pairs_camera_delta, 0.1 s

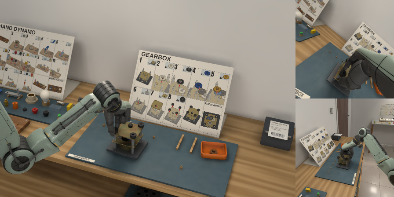R -125 113 1633, -4 84 54, 32 -50 81, 16, tips 19 32 149, 20 81 150, 8 52 89, -13 48 79. Camera 1944, 4 -85 -53

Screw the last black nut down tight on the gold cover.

position x=+0 y=-1 z=+0 rotation rx=+1.0 ry=-15.5 rz=-9.6 grip=-5 thumb thumb_x=+0 thumb_y=+4 thumb_z=+0 index index_x=+0 index_y=-6 index_z=+0 middle middle_x=+0 middle_y=+0 middle_z=+0 ring ring_x=+0 ring_y=+0 ring_z=+0
